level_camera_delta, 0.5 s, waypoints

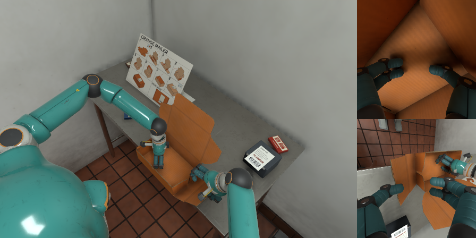R 96 805 407, -34 86 38, -58 -51 63, 48, tips 0 -33 130, 12 32 131, -12 32 131. L -68 970 617, 0 100 -1, 7 1 100, 47, tips 0 32 129, 12 -32 130, -12 -32 130. Base. Camera 972, 1 74 67, 100 -2 0

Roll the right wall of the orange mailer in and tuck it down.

R539522447501500501499t500500500i500500500m500500500 L499512500501500501509t500503503i500496503m500494503 B500500500
